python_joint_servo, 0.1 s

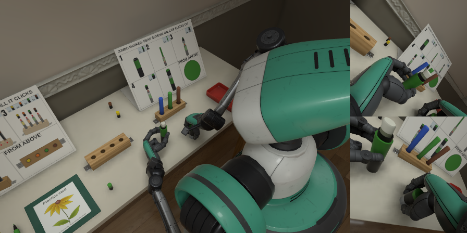R joints 108 33 -125 130 -138 80 -56, 399 -81 818, 0 0 -100, 97 -24 0, 23, tips 15 27 124, 24 65 125, 6 65 125, -10 43 56, -22 42 51. L joints -10 13 -13 114 90 -21 9, 456 31 869, 26 -97 0, -97 -26 0, 22, tips 15 -27 124, 24 -65 125, 4 -65 125, -11 -43 56, -22 -42 51. Torso joints 229. Base. Camera -38 385 1663, 50 -42 -75, -66 -75 -1
right.servo_j([1.885, 0.569, -2.185, 2.275, -2.407, 1.397, -0.981])
right.gripper.move(0.023)
right.move_thumb(0.015, 0.027, 0.124)
right.move_index(0.024, 0.065, 0.125)
right.move_middle(0.006, 0.065, 0.125)
right.move_ring(-0.010, 0.043, 0.056)
right.move_little(-0.022, 0.042, 0.051)
left.servo_j([-0.177, 0.235, -0.220, 1.995, 1.573, -0.370, 0.152])
left.gripper.move(0.022)
left.move_thumb(0.015, -0.027, 0.124)
left.move_index(0.024, -0.065, 0.125)
left.move_middle(0.004, -0.065, 0.125)
left.move_ring(-0.011, -0.043, 0.056)
left.move_little(-0.022, -0.042, 0.051)
torso.move(0.229)
base.move(0.000, 0.000, 0.000)

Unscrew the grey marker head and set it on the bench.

right.servo_j([1.886, 0.569, -2.184, 2.275, -2.406, 1.396, -0.983])
right.gripper.move(0.024)
right.move_index(0.024, 0.066, 0.125)
right.move_middle(0.006, 0.066, 0.125)
right.move_little(-0.021, 0.041, 0.052)
left.servo_j([-0.177, 0.235, -0.220, 1.990, 1.575, -0.371, 0.149])
left.gripper.move(0.008)
left.move_thumb(0.016, -0.065, 0.107)
left.move_index(0.021, -0.045, 0.117)
left.move_middle(0.005, -0.046, 0.116)
left.move_little(-0.022, -0.041, 0.051)
